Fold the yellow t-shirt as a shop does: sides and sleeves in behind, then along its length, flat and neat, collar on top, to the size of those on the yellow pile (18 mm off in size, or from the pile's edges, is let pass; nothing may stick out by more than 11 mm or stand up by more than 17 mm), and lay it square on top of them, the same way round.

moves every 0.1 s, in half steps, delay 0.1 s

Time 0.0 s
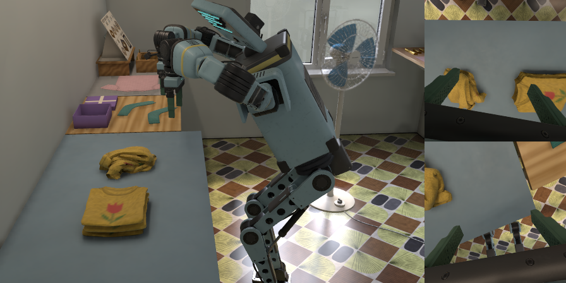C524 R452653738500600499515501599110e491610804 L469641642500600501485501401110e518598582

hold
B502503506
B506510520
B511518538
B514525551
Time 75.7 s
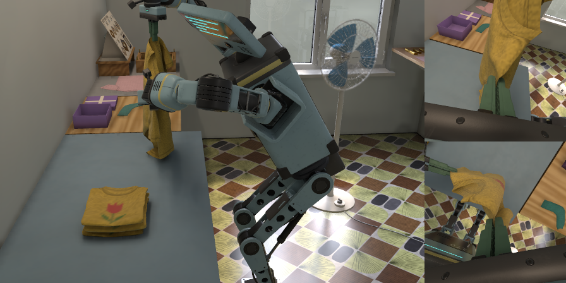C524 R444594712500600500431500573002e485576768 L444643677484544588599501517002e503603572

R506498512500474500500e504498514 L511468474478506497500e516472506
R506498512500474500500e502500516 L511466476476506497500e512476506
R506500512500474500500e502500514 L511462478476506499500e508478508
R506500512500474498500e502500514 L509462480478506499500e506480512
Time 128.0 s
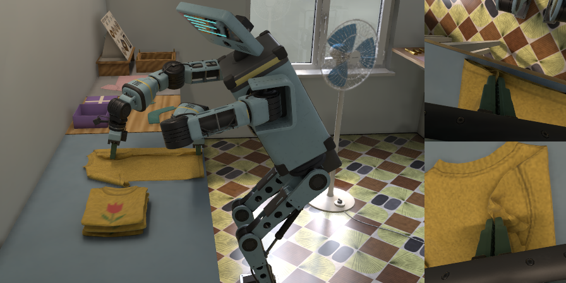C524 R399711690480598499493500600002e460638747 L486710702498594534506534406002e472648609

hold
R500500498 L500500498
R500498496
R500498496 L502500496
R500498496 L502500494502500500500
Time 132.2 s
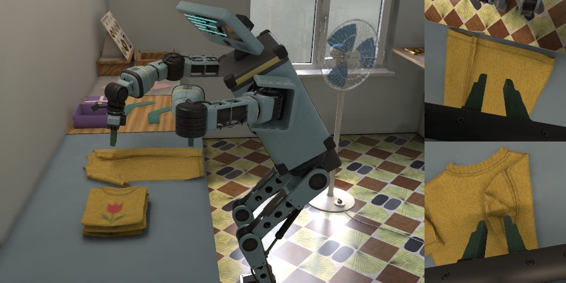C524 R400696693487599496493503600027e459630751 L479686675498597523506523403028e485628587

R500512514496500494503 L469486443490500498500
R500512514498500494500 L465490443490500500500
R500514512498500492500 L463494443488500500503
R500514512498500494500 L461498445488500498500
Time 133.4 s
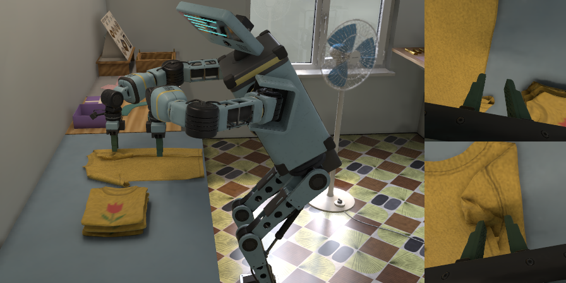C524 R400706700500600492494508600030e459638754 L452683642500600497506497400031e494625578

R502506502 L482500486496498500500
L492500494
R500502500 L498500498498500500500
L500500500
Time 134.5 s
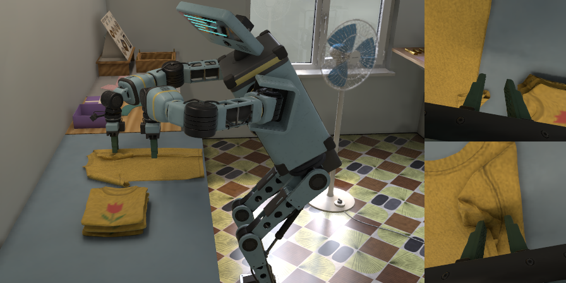C524 R400708700500600492494508599030e459639754 L449683639501600494507494400031e493625579

R500504500
R500506500
hold
R500504500
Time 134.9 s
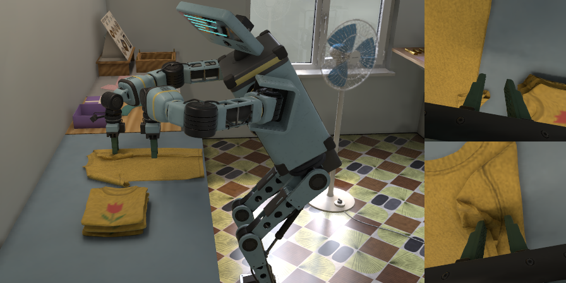C524 R400709700500600492494508600030e459640754 L449683639501600494507494400031e493625579

R500504500
R500506500
hold
R500504500
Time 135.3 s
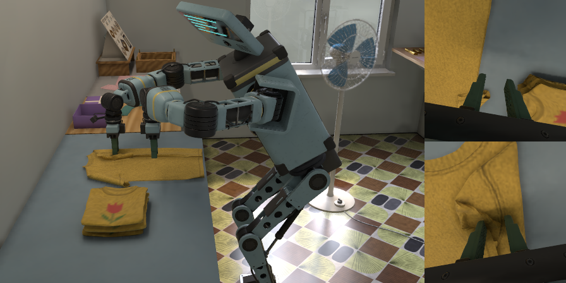C524 R400710700500600492494508599030e459640754 L449683639501600494507494400031e493625579

R500504500
R500506500
R500506500
hold
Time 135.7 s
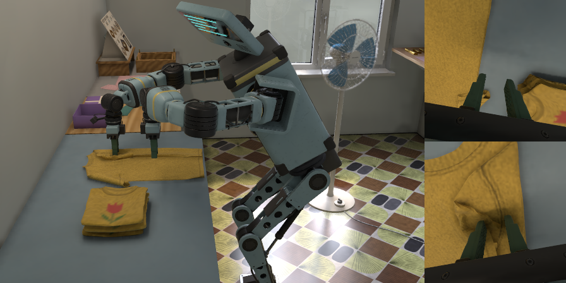C524 R400711700500600492494508599030e459641753 L449683639501600494507494400031e493625579

R500504500
hold
hold
hold
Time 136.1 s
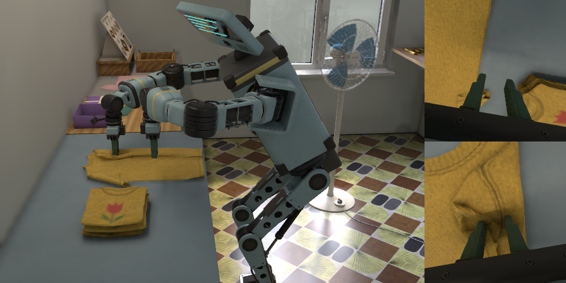C524 R400711700500600492494508599030e459641753 L449683639501600494507494400031e493625579

R498500502500500500492
R498500504500500500490
hold
R500500502500500500492
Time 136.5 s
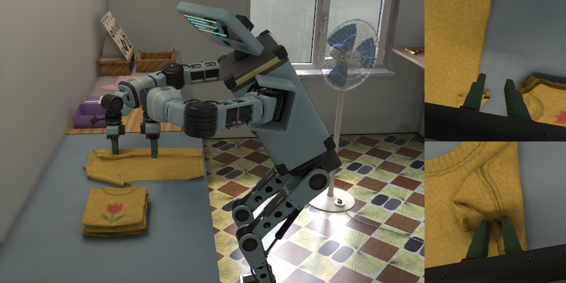C524 R400711701500600492494508599020e459641753 L449683639501600494507494400031e493625579

R500500502
R500500502500500500497
R500500502
R500500502500500500497
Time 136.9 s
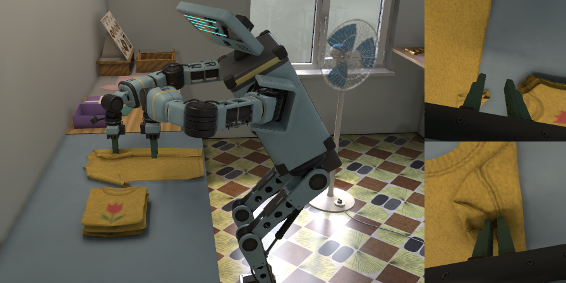C524 R400711701500600492494508599009e459641754 L449683639501600494507494400031e493625579

R500500502
R500500502
R500500504
hold
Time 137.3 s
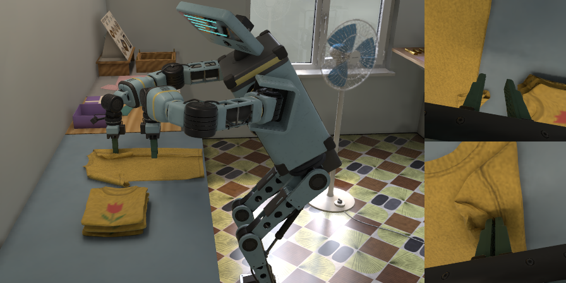C524 R400711702500600492494508599003e459641754 L449683639501600494507494400031e493625579

hold
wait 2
R500496500
R500490498
R500484494502500504500e498482500
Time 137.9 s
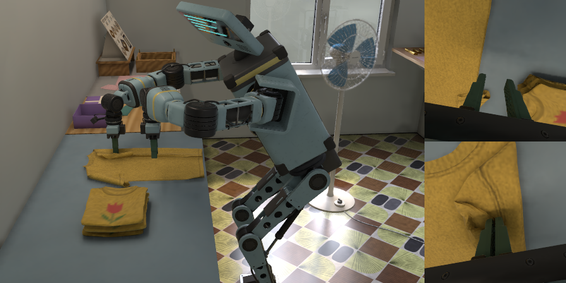C524 R400711702500600492494508599003e459641755 L449683639501600494507494400031e493625579

R500482492e500478500
R502480492502500504500
R500478492502500504500
R500482494502500504500
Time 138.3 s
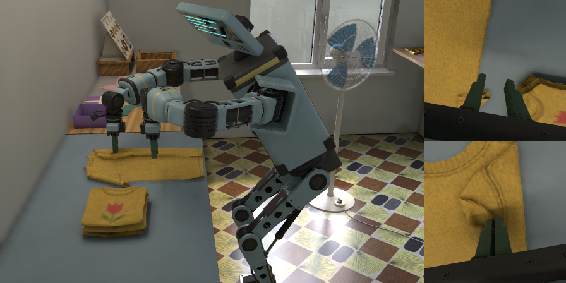C524 R400708701498600493494507600003e458637755 L449683639501600494507494400031e493626579

R500488496
hold
hold
hold
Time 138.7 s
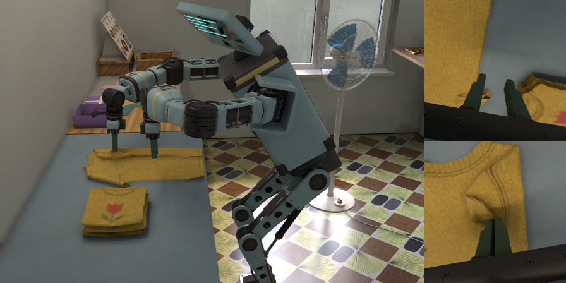C524 R400704700496600494494506600003e458636755 L449683639501600494507494400031e493625579

hold
R500498496500500502500
R500494494502500504500
R500490490502500504500
R500488484502500506500
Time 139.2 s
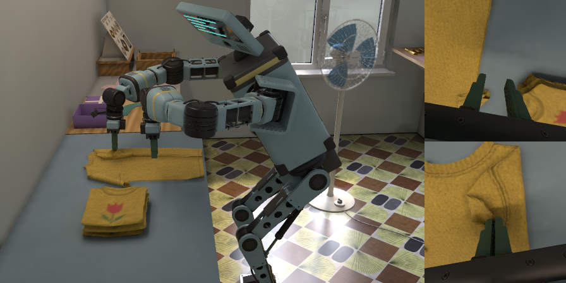C524 R400703699494600495494505600003e458635754 L449683639501600494507494400031e493626579

R500486480504500508500
R499486476506500510500
R499490474504500510500
R497496472502500510500
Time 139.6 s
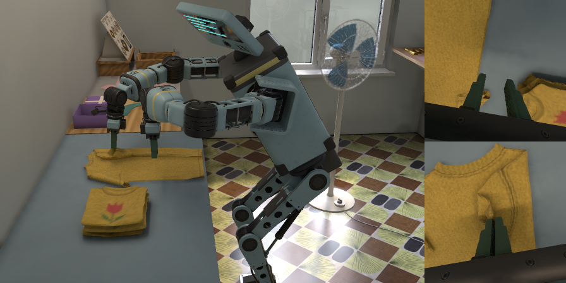C524 R400701695489599498493502600003e459633751 L449683639501600494507494400031e493626579

R497502472502500510500
R497506470500500508500
R499510472500500508500
R499512472500500510500
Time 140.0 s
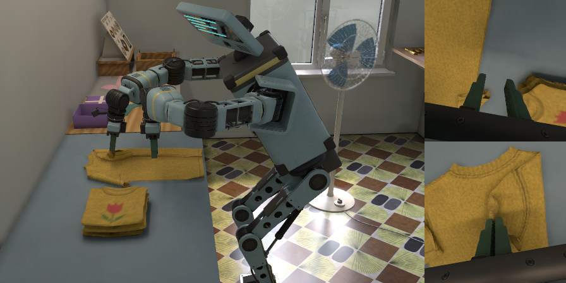C524 R399701689482598499493500600003e460633746 L449683639501600494507494400031e493626579

R497514474498500510500
R497516476498500508500
R499520478500500508500
R500522480500500506500
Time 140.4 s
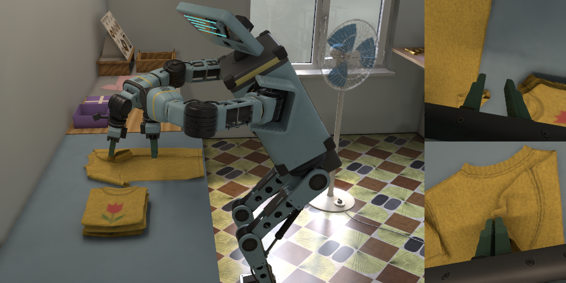C524 R399704682475597499493500600003e461635742 L449683639501600494507494400031e493625579

R500520484500500506500
R500518488e506504486
R500514492498500504500 Le502494500
R498508496
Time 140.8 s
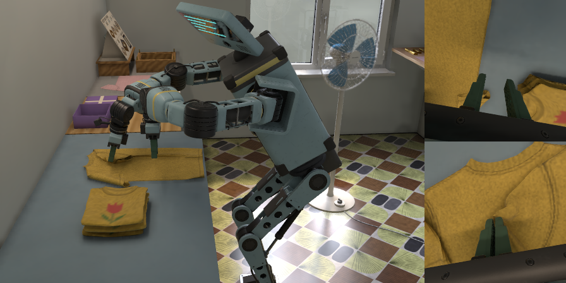C524 R399709679471596499494499600003e462637739 L449683639501600494507494400031e493626579

hold
R500504500
hold
hold
hold
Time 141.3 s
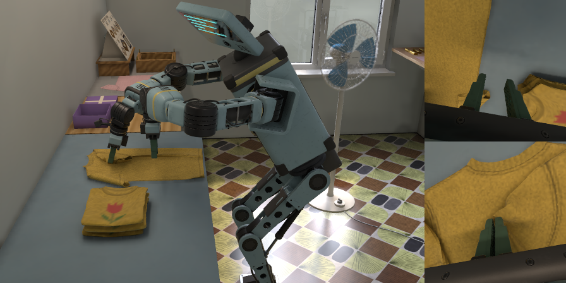C524 R399709679470595498494500600003e463638738 L449683639501600494507494400031e493625579

R502500498
R502500494500500502500
R500500492500500504500
R500502490500500504500
R500502490500500504500
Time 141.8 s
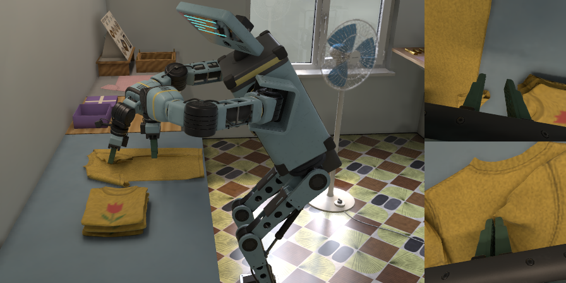C524 R399709678469595498494500600003e463638738 L449683639501600494507494400031e493625579

R500502490500500504500
R500500490
R500500492500500502500
hold
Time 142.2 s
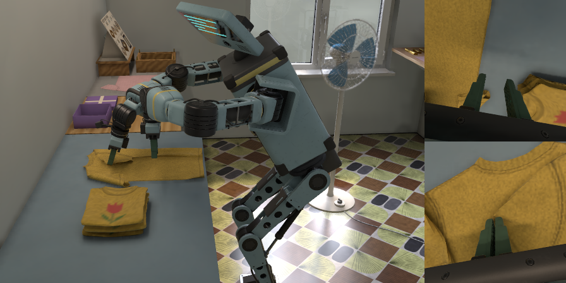C524 R399710675467594498494500600003e463638736 L449683639501600494507494400031e493625579

hold
hold
R498500500500500500506
hold
R500500500
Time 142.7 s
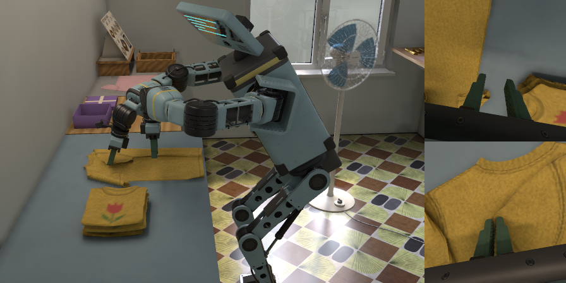C524 R399710675466594498494500600008e464638735 L449683639501600494507494400031e493625579

hold
R500488502500500500515
R502472502
R512456502500500500505
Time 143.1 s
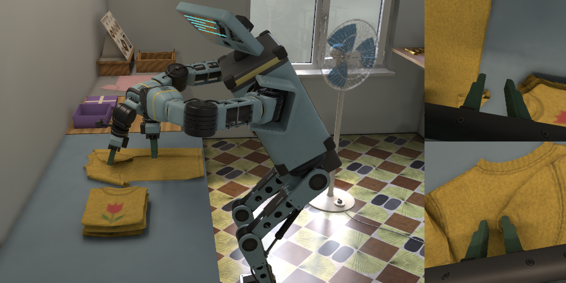C524 R399709675466594498494499600022e463638736 L449683639501600494507494400031e493625579

R524444503500500496500
R540444507500500490500
R558456511502500482500e495456534
R572470514502500480503e493462534
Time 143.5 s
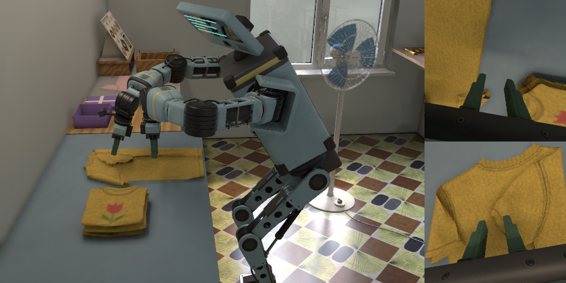C524 R405697676471596498493500600027e462629741 L449683639501600494507494400031e493625579

R576480516502500480500e495466538
R578486518502500482500
R579490520502500484500
R579492520500500486500 L500500500
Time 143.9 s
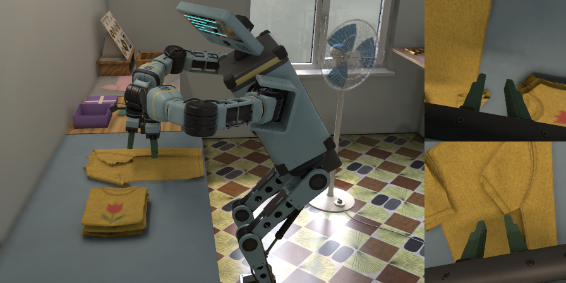C524 R422692680483599499493500600030e461622749 L449683639501600495507494400031e493625579

R579494520500502486500
R579496522502502488503e499484530
R579498520502500488500e501484528
R577498520502500488500e501488524
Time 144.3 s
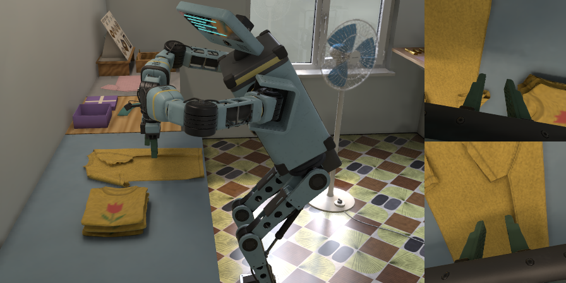C524 R438691684492600499494500600033e460618758 L449683639501600494507494400031e493624579

R577500520502500488500e501490526
R564498516500500492500e501492522
R546502513500500494500e500496516
R524502507e500498508
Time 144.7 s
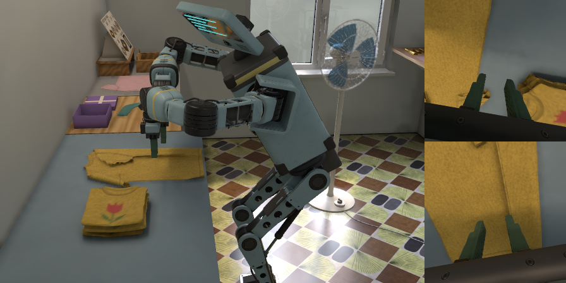C524 R452690688498600500494500600033e460615763 L449683639500600495507494400031e493624579

R508500502e500500502
R502500500500500498500e500502496
Re500500500
hold
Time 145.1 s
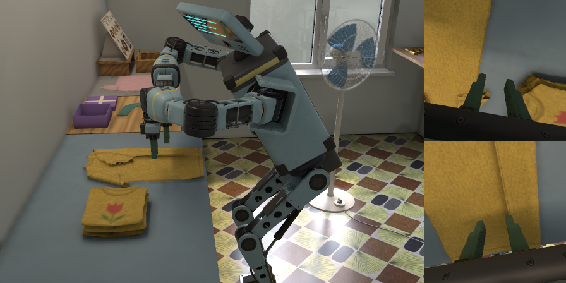C524 R455691689500600500494500600033e460615764 L449683639501600494507494400031e493625579

B500502500
R500502500 B500509500
B500517500
B500521500
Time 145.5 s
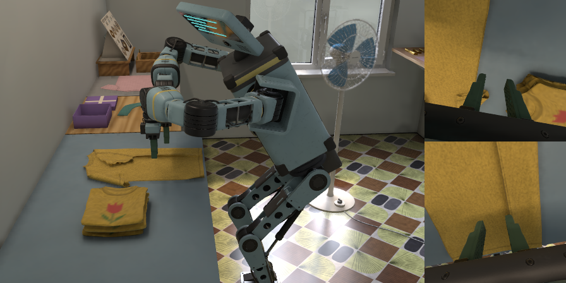C524 R455691687500600499494501600033e460615763 L449683637501600494507494400031e493625578

B500519500
B500512500
hold
hold
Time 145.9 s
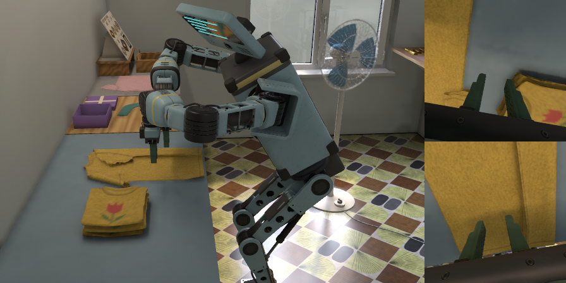C524 R456691679500600500494500600033e461615755 L449683629501600495507495400031e493625570

hold
hold
hold
hold
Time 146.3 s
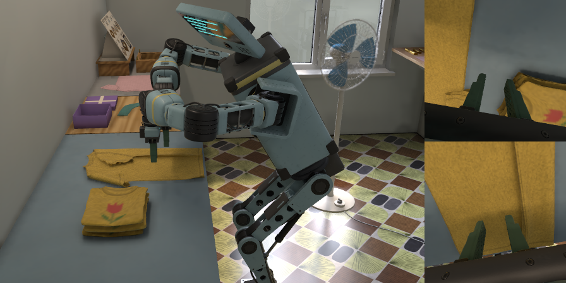C524 R456691680500600500494500600033e461615755 L449683630501600494507494400031e493625571

hold
R506500498 L494500502
R512500496 L486500506
R524500489 L472502513
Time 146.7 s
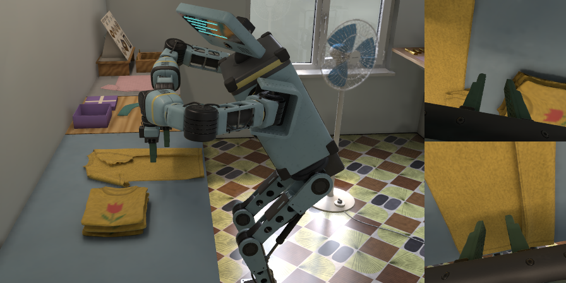C524 R456691680500600500494500600033e461615755 L449683630501600494507494400031e493625571

R534500485 L460504519
R544502481 L451506523
R549502475 L445508527
R549502471 L443512529
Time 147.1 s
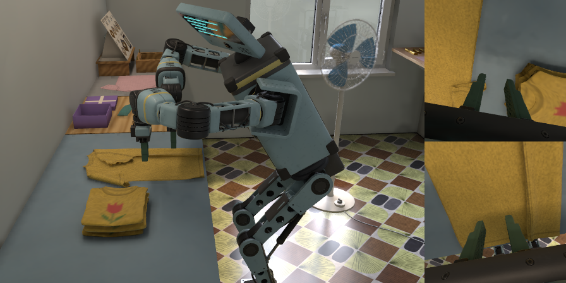C524 R463691677500600500494500600033e461614752 L441684634501600494507494400031e487625576

R545502471 L449514529
R528502481e498520482 L468510519
R510502492e490546498
Re486560506
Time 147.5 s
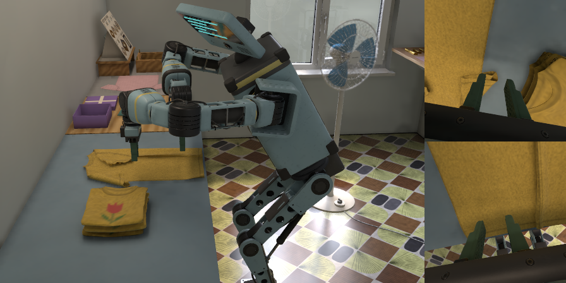C524 R472691671500600500494500600033e461616746 L431686639501600494507494400031e480627585

Re490562508 Le502500496
Re488578508 Le504492502
Re494574504
R512502490e500548488 L486504510
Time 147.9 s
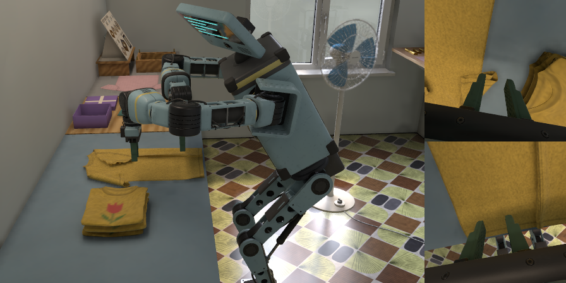C524 R472691671500600499494501600033e459629748 L430686639501600495507495400031e481626585

R531506473502500500500 L467514523
R541508461 L455520531
R541514457504500500500 L453524535498502500500
R539520455506500500500 L457526535496502502500
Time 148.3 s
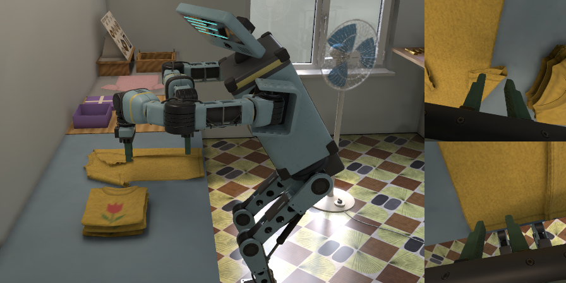C524 R479693665500600501494499600033e460635742 L423689645501600495507494400031e477628591

R535524453506500502500 L461530535496500502500
R531530455506500502500 L465536531
R527538459506498500500e521530449 L471546529498500500500
R519544470 L481550520
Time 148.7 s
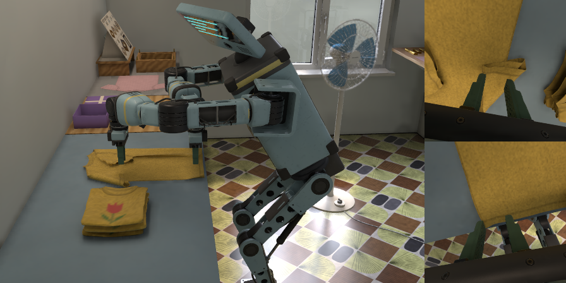C524 R486698655500600506494494600033e464638728 L415697652501600492506492401031e471632603

R511544480e513538478 L490548514
R506536488e510538490 L494538506
R504526496e506534498 L498526504
R502514500e504524498 L498512500
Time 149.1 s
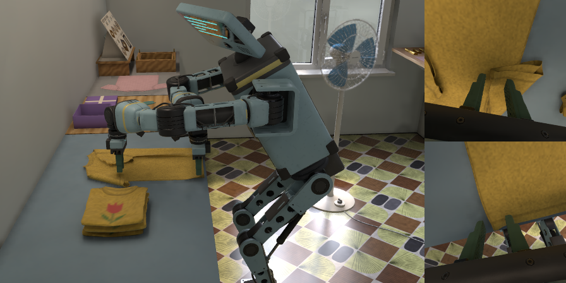C524 R489706651500600507493493600033e467646722 L413706654501600492506491401031e469637609

L500506500
hold
hold
hold
R498502498 L500502500
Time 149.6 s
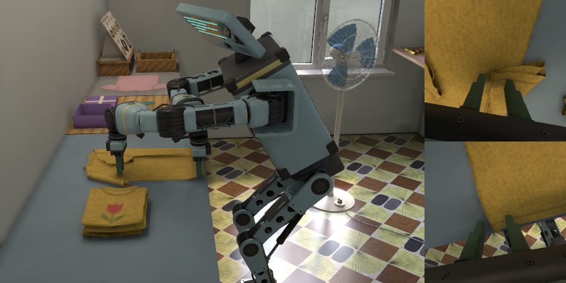C524 R489708651500600507493493600033e467649722 L413707654501600492506492401031e469638609

R500506498 L500504500
R500510496 L500506498
R500512496e506516494 L498508498498500500500
R500510498e506518496 L498508498
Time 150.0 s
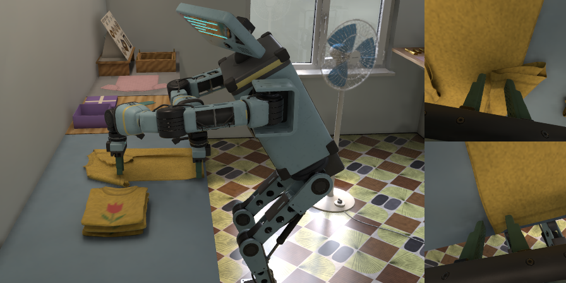C524 R489709650500600507493493600033e468650722 L413708654501600491506491401031e469639609

R502506498500502502500 L500506502
hold
R500502500500500500500 L500500500
hold
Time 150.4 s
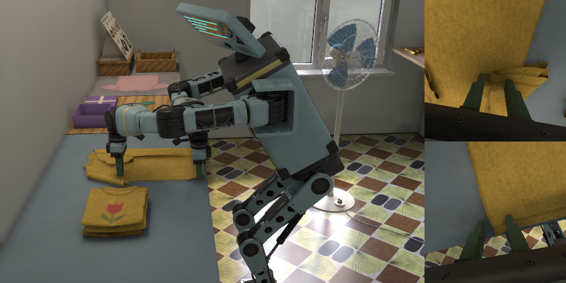C524 R489711650499600507494493600033e468652721 L413710654501600491506491401031e469639610

hold
hold
R500502500
R500504500
R500504500
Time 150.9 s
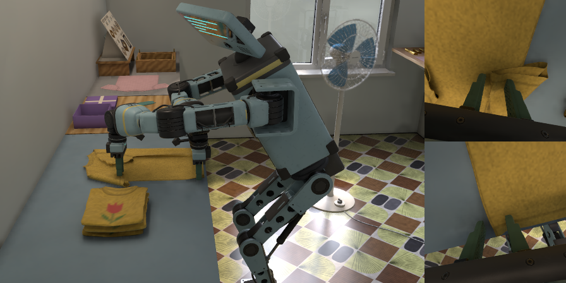C524 R489711650499600507494493600033e468652721 L413709654501600491506491401031e469639610

R500504500
R500506500
hold
R500504500
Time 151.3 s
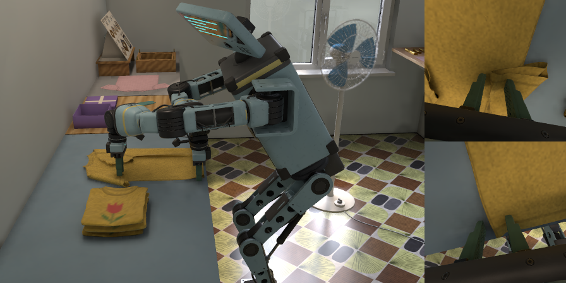C524 R489712650499600507494493600033e468653721 L413709654501600491506491401031e469639610

R500504500
R500506500
R500500500
hold
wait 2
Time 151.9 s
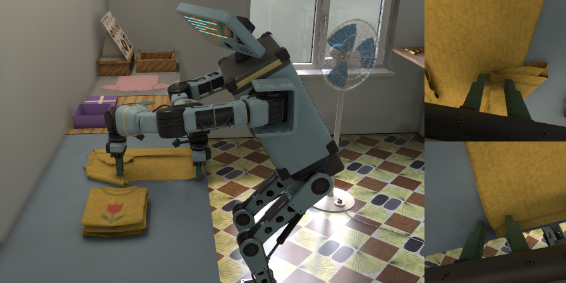C524 R489713650499600507494493600033e468653722 L413709654501600491506491401031e469639610

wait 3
L500502500
hold
L500504500
L500504500
L500504500
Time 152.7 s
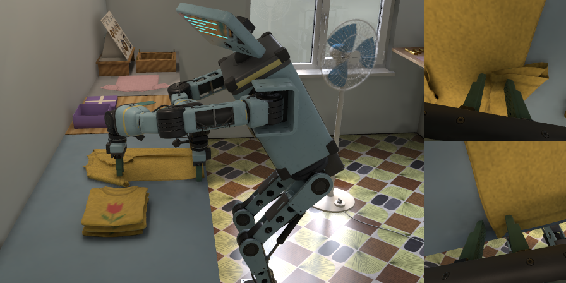C524 R489713650499600507494493600033e468653721 L413710654501600491506491401031e469639610

L500504500
hold
L500502500
L500504500
